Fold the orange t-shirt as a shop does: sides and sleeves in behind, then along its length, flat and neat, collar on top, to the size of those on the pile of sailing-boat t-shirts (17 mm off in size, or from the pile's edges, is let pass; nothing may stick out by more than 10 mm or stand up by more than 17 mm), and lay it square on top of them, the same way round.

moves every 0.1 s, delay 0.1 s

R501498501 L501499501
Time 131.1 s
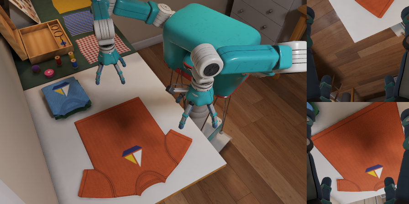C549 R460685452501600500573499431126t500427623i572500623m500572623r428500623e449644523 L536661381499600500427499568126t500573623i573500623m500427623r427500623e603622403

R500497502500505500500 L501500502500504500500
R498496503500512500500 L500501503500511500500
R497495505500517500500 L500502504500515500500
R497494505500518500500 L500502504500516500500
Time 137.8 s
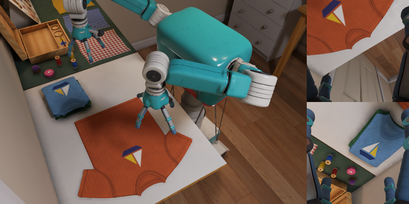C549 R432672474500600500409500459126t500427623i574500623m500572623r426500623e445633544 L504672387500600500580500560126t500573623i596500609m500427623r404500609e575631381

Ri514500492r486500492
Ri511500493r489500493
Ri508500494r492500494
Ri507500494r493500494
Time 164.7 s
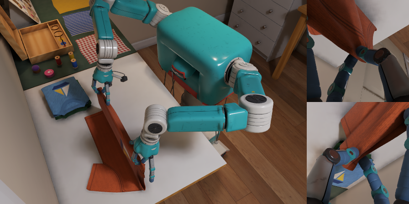C549 R449703443478597488415475454004t500493623i575500622m500510624r424500622e448640520 L493703360478597488585525545001t500505623i584500618m500491624r425500622e576647371

R515517508500500501500e501499500 L515516508e514501498
R515518508 L514518508500500501500e513501498
R514517508500500501500 L514517508
R514517508499500501500 L515517507
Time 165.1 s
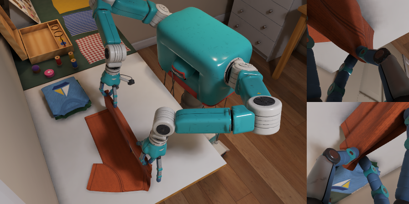C549 R454710445477597488415474454004t500493623i575500622m500510624r424500622e448639521 L498709363476596487585527545001t500505623i584500618m500491624r425500622e582647369

R514517508 L514517507499500501500
R515517508 L515518508
R516518509500500501500 L516518509
R516518509499500501500 L516517508500500501500
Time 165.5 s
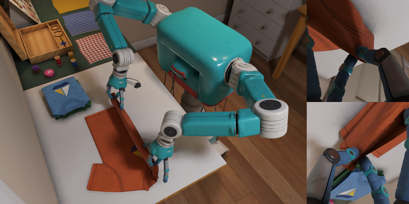C549 R461719449476596487415473455004t500493623i575500622m500510624r424500622e448641520 L505719367475596487585528545001t500505623i584500618m500491624r425500622e587649368

R515516508499500501500 L514516508
R509509505 L510510505
R503502502 L504502502
hold
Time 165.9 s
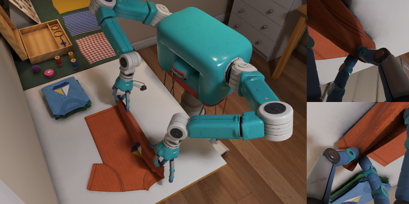C549 R466725452475596486416471455004t500493623i575500622m500510624r424500622e448642518 L510725369474596487584529545001t500505623i584500618m500491624r425500622e591652367

hold
hold
hold
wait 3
R508504505 L507504504499500501500
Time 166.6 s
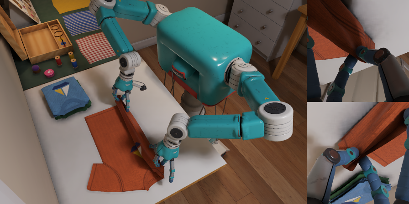C549 R466725452475596486416471455004t500493623i575500622m500510624r424500622e448642518 L510725369475596487584529545001t500505623i584500618m500491624r425500622e591652367

R515509508500500501500 L514509507
R517511509e505499492 L518511509
R517510509499500501500 L517511509500500501500
R517511509 L517511510
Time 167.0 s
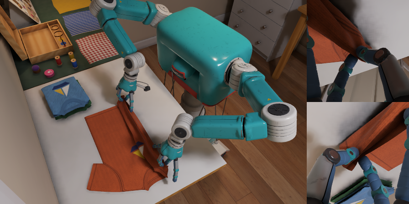C549 R470728454474596487416471455004t500493623i575500622m500510624r424500622e449643516 L515728371474595486584530545001t500505623i584500618m500491624r425500622e595653367

R517511510 L517510509499500501500
R516508509 L516508509
R515505508 L516505508
R515504509 L516504508e510499502
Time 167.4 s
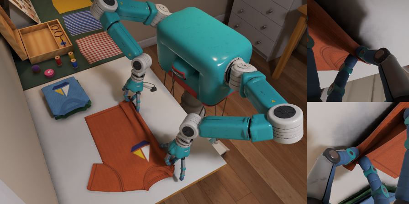C549 R477733458473595486416470455004t500493623i575500622m500510624r424500622e450643512 L521733375472595485584531545001t500505623i584500618m500491624r425500622e600654366

R516504509 L516504508
R515503508 L515503508
R515504508 L515504508
R515503508 L514503508
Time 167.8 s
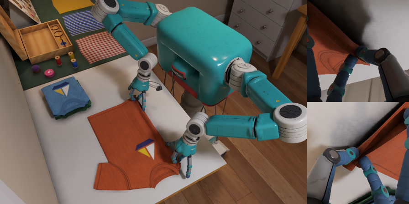C549 R484735462473595486416470455004t500493623i575500622m500510624r424500622e452644509 L528735379472595485584531545001t500505623i584500618m500491624r425500622e605655367

R513502507 L513502507
R508500504e506497495 L509501504
Re505497497 L504500502
hold
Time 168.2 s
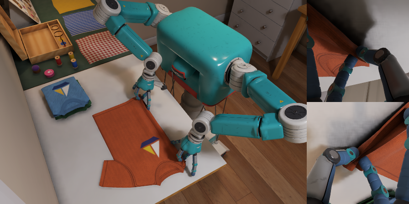C549 R489737464473595486416470455004t500493623i575500622m500510624r424500622e454644506 L533737381472595485584531545001t500505623i584500618m500491624r425500622e609656368

hold
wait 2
R500499501
R501499501t500506497i502500499m500489494r498500499 L501499501500500499500t500493496i502500499m500512494r498500499
R502499502500500499500t500495499i510500495m500501497r490500495 L502498501501500499500t500505499i506500495m500500497r489500494
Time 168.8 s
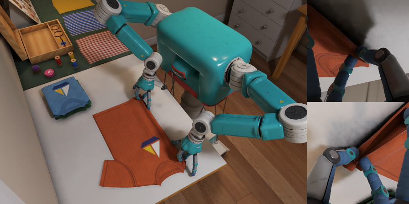C549 R489737464473595486416470455004t500493623i575500622m500510624r424500622e455643506 L533737382473595485584531545001t500505623i584500618m500491624r425500622e609656368

R503498502501500499500t500483500i512500494m500514499r485500491 L503498502501500498500t500519500i511500492m500486499r486500492
R504498502501500498500t500480500i514500491m500519500r483500488 L504498502501500498500t500522500m500481500r482500488
R504498502501500498500t500482500i510500493m500519501r487500491 L504499502501500498500t500519500i508500493m500480501
R504499502501500498500t500491500m500511501 L504499502501500498500t500509500m500488501r491500493
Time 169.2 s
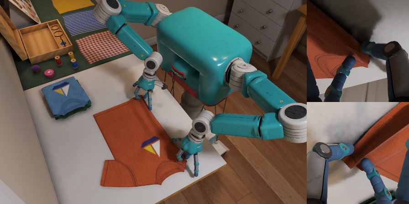C549 R490737465475596487415472455025t500480623i587500616m500518622r412500615e454644507 L534737382475596487585528545024t500520623i592500612m500482622r413500615e609655368

R504499502501500498500t500497500i505500496m500504500 L504498502501500498500m500495500
R504499502501500498500 L503498502501500498500
R504496503502500497500 L504497503502500497500
R506493503502500495500i503500497 L506494503502500495500
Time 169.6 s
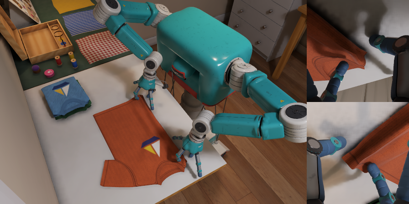C549 R491737465478597488415475454045t500471623i591500613m500529623r404500609e454644507 L536737383478597488585525545044t500529623i596500609m500471623r404500609e610655368

R507491504503500494500i503500497 L507491504503500494500
R507491504503500494500i503500497 L507490504503500494500
R503487502503500495500i502500498 L504487502503500495500
R497481499503500495500 L497480499503500495500
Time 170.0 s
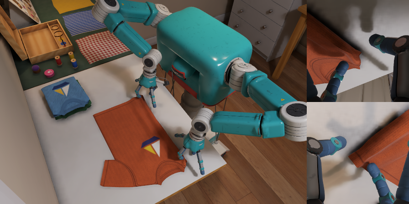C549 R494734467486599492413484453044t500471623i593500612m500528623r404500609e452644510 L538734384486599492587516546044t500529623i596500608m500471623r404500609e610654368

R493476496502500496500 L493475496502500495500
R491475496502500496500i502500498 L491475496502500496500
R486476493503500496500i502500498 L486476493502500496500e485489501
R477477488503501496500i502500498 L476477488502500496500e475488500
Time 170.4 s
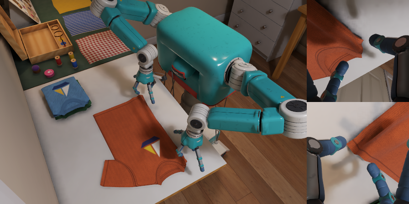C549 R492725466493600496412492453044t500471623i592500613m500528623r404500609e449641516 L536725383493600496588508547044t500529623i596500608m500471623r404500609e607651369

R469479483502501496500 L469478484502500496500
R467479482502500496500 L467479483502500496500
R475483487502500497500i504500497 L475483487502500497500
R488492495 L488491494
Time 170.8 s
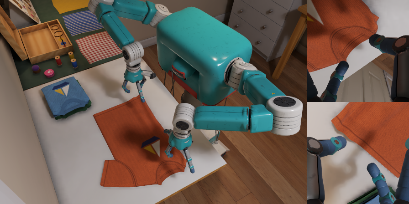C549 R480716459499600500412499453044t500471623i590500614m500528623r404500609e446643521 L524716377499600499588501547044t500529623i596500608m500471623r404500609e595647369

R498497499
Ri503500497
Ri503500497 L501499501
R500500501500496500500i503500497 L500499500500496500500
